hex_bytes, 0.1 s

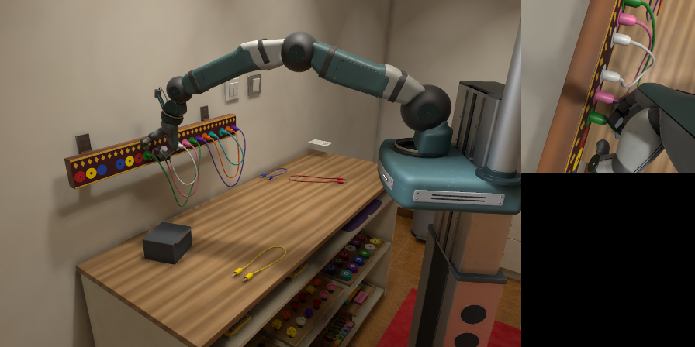R -348 384 1127, -79 58 -21, 45 78 44, 16, tips 17 25 106, 17 69 109, 7 43 74. Base. Camera 1506, 0 37 93, 100 0 0

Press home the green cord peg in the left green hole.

7EB83B7497F5816805DB6800800800800800800800800800800800800
